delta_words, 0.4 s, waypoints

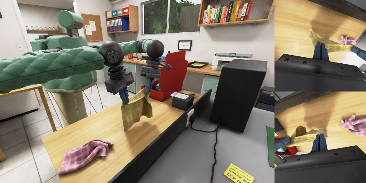R -57 252 493, 17 97 18, -67 24 -70, 2. L 51 254 604, -17 97 -17, -67 -24 -70, 2. Base. Camera 468, -1 39 92, 100 2 0

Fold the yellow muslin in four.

R left 33 down 42 away 32 tipaway 0 open 1 L left 33 down 40 away 32 tipaway 0 open 1 B500500500
